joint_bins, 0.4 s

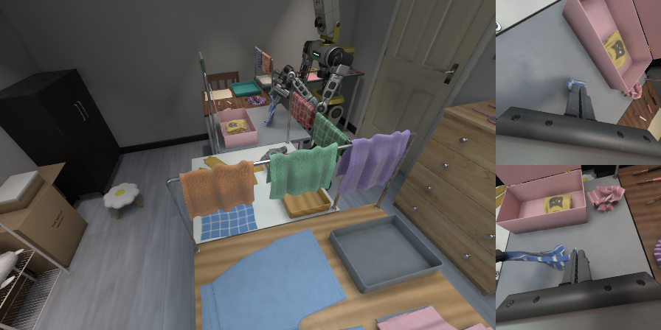R joints 5 6 -32 133 -11 -94 24, 409 -88 978, 69 8 -72, 11 -99 -1, 2. L joints 18 7 -31 123 -1 -108 73, 432 97 970, 52 -1 -85, 56 -75 35, 2. Torso joints 485. Base. Camera 883 1452 1583, -12 -76 -64, -98 21 -6

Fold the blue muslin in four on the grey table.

153 115 136 116 128 109 125 7 136 117 137 127 117 130 145 7 128 128 128 128
